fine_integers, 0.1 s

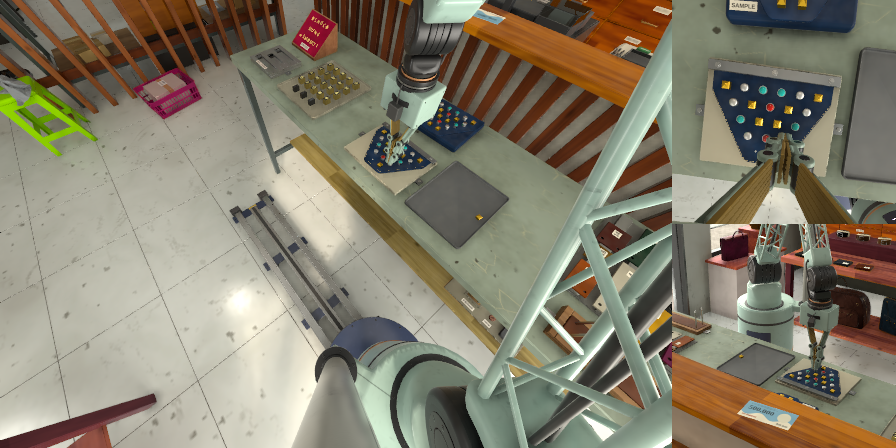R 569 360 912, 0 0 -100, -34 -94 0, 0. Camera 33 243 1457, 38 24 -89, 52 -85 0
56925,35967,91158,30929,-5419,27,0

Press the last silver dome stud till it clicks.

56924,35968,90276,30922,-5416,19,24
